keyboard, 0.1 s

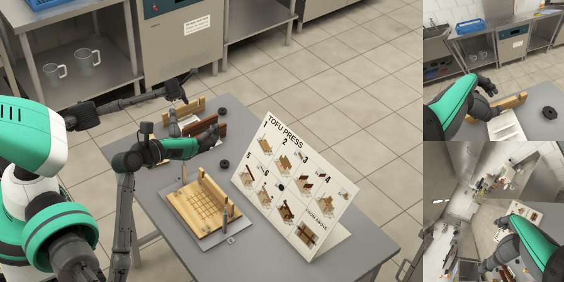R -38 863 941, 24 4 97, 93 26 -24, 96, tips 15 -12 123, 21 106 124, 4 106 125, -13 107 122, -28 104 102. L -104 1295 1541, 37 89 26, 56 1 -83, 27, tips 15 -26 125, 23 -68 125, 6 -68 125, -10 -41 66, -22 -39 59. Base. Camera 1409, 0 70 71, 100 -1 0

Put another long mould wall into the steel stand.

L> f9 z4
